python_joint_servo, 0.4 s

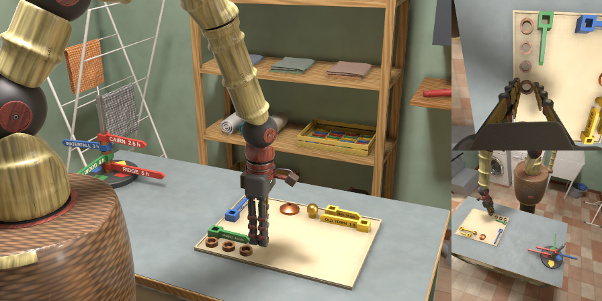R joints 50 31 43 85 0 20 -127, 372 -406 893, 0 0 -100, 98 -21 0, 32. Torso joints 402. Base. Camera -784 -541 1619, 90 17 -39, 17 -99 -4
arm.servo_j([0.870, 0.544, 0.751, 1.487, -0.006, 0.356, -2.220])
arm.gripper.move(0.032)
torso.move(0.402)
base.move(0.000, 0.000, 0.000)

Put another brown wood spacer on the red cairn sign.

arm.servo_j([0.736, 0.345, 0.749, 1.650, -0.003, 0.401, -2.089])
arm.gripper.move(0.029)
